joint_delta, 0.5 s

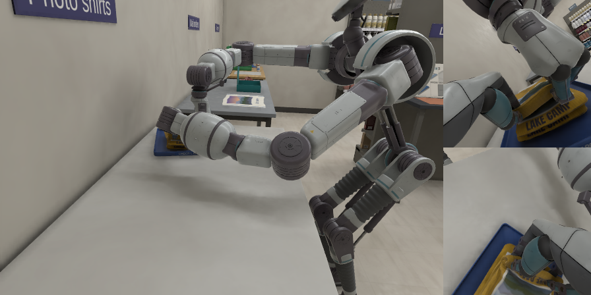R joints 120 31 -99 95 90 -79 -33, 714 -83 86, 8 -57 -82, -9 81 -58, 2, tips 20 40 154, 30 62 155, 6 63 155. L joints 84 24 -52 73 113 -54 -65, 834 -72 85, 6 -56 -82, -10 82 -57, 3, tips 19 -43 153, 25 -66 154, 6 -66 155. Torso joints 406. Base. Camera 715 1185 494, -6 -93 -36, -100 6 3

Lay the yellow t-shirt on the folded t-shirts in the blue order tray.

R497495499502496502507498t505534488i498478490m501489495 L494505502506500501499497t506469488i504521491m501511494 B500500500
